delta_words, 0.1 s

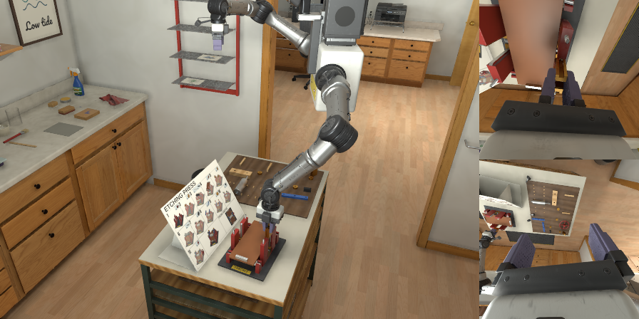R -95 496 1935, 0 100 0, 5 0 100, 94. L 126 1029 1239, 0 100 1, 90 1 -43, 16. Base. Camera 1195, 0 50 86, 100 -1 0

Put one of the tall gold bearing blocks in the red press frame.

R right 0 L down 6 away 1 close 16 B500500500
